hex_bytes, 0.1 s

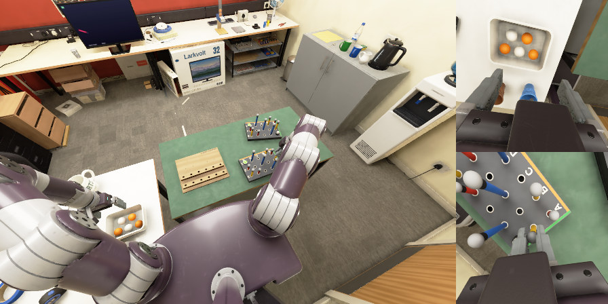R 318 836 548, -31 95 6, 16 -1 99, 17. L -514 716 168, 0 100 0, 92 0 38, 94. Base. Camera 1707, 0 83 55, 100 0 0

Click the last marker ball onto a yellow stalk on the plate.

7FD8037FF800800800A87800800800800800800000800800800
